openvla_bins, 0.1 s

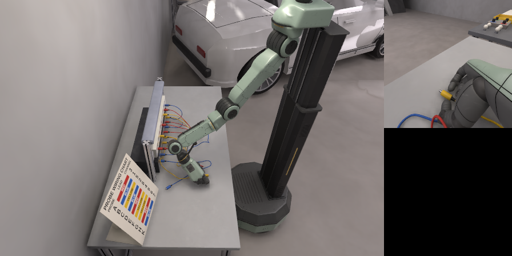R 76 272 1402, 46 43 78, 38 70 -61, 12, tips 22 34 129, 24 79 130, 8 52 89, -14 48 79. Base. Camera 1977, -1 -73 -68

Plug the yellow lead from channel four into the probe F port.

128 128 128 128 128 128 25 128 129 128 127 127 128 128 128 128 128 128 128 128 128 128
